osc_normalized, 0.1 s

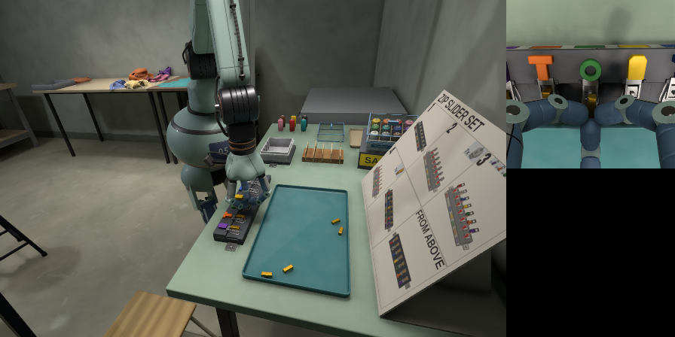R 408 -134 38, 0 0 -100, -15 99 0, 5, tips 0 -11 133, 10 7 133, -7 4 132. Base. Camera 878 -403 433, -75 46 -48, 56 82 -8

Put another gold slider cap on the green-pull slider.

[0.000, 0.000, 0.000, 0.000, 0.000, 0.000, 1.00, 0.000, 0.000, 0.000, 0.000, 0.000, 0.000, 0.000, 0.000, 0.000, 0.000, 0.000, 0.000]
